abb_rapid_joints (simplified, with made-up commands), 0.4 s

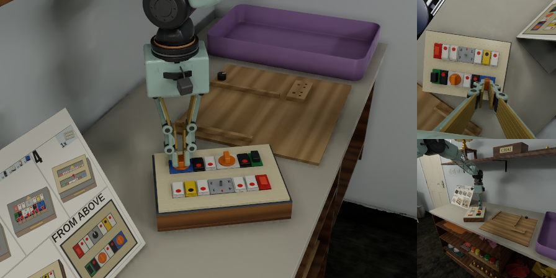R joints -6 66 55 0 59 -116, 1063 101 83, 0 0 -100, 85 52 0, 11. Torso joints 176. Base. Camera 614 936 758, 35 -75 -56, -91 -41 -1
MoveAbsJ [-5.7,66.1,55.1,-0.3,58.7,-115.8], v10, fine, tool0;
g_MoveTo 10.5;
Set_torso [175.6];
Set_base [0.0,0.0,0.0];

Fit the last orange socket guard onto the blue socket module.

MoveAbsJ [-5.6,67.0,54.4,-0.1,58.8,-115.9], v20, fine, tool0;
g_MoveTo 0.5;
Set_base [0.0,0.2,0.0];
